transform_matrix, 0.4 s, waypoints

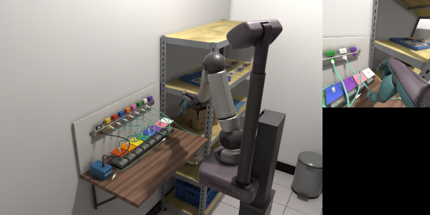R 500 -269 1103, 57 11 -81, 50 -83 24, 47, tips 16 5 123, 15 89 124, 7 43 74, -10 40 66, -21 39 59. Base. Camera -328 1153 1854, 51 -76 -41, -83 -56 0
matrix: 0.653 0.500 0.569 0.500 0.541 -0.834 0.111 -0.269 0.530 0.236 -0.815 1.103; gripper: 0.047; thumb: 0.016 0.005 0.123; index: 0.015 0.089 0.124; middle: 0.007 0.043 0.074; ring: -0.010 0.040 0.066; little: -0.021 0.039 0.059
base: 0.000 0.000 0.000

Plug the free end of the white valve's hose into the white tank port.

matrix: 0.626 0.764 0.156 0.463 0.741 -0.645 0.187 -0.322 0.243 -0.001 -0.970 0.949; thumb: 0.016 0.004 0.123
